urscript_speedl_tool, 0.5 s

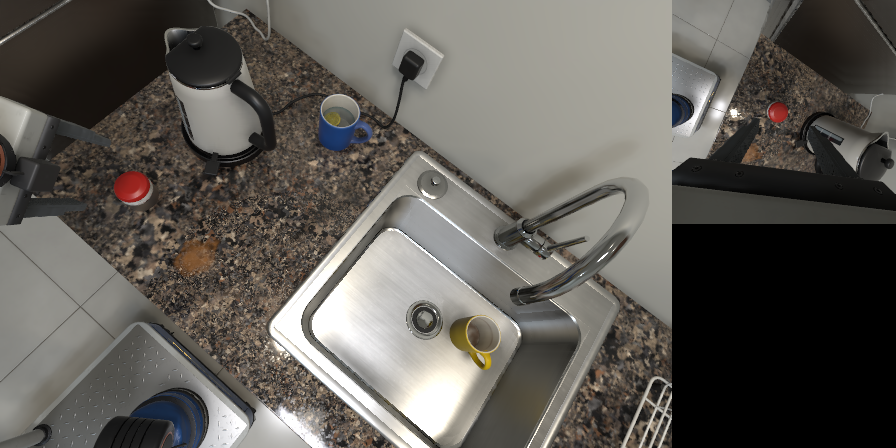R -310 521 234, 4 93 37, 35 -36 87, 90. Camera 1619, 10 95 30, 99 -11 0

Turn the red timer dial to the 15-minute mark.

halt
